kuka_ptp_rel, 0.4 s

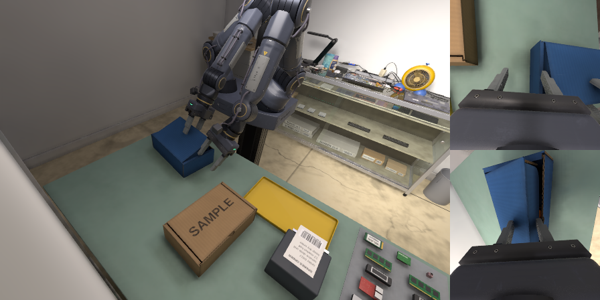R joints -77 69 -54 111 44 16 103, 457 7 921, 47 -9 -88, -86 15 -48, 47. L joints -15 44 -24 112 -92 -15 83, 520 149 897, 43 -30 -85, -22 -95 22, 70. Torso joints 567. Base. Camera 959 497 1405, -66 -42 -63, -60 80 10

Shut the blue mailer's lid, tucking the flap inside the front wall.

R: PTP_REL {A1 8.74, A2 -2.26, A3 1.16, A4 -8.67, A5 -3.68, A6 18.30, A7 -2.07}
R: GRIP(46.0)
L: GRIP(69.9)
